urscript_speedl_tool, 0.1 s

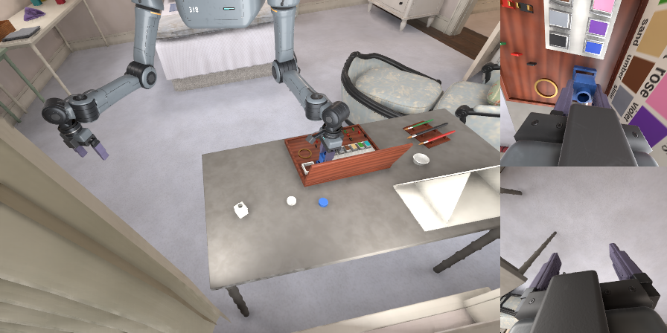R -682 622 649, 0 100 0, -97 0 23, 94. L 242 713 646, 0 100 0, 20 0 -98, 37. Base. Camera 789, -7 75 65, 100 9 0

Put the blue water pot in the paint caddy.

speedl(in_tool([0.000, 0.000, 0.000, 0.00, 0.00, 0.00]), a=5) # right
rq_move(0) # right
speedl(in_tool([0.000, 0.000, 0.040, 0.00, 0.00, 0.00]), a=5) # left
rq_move(180) # left
set_base([0.000, 0.000, 0.00])
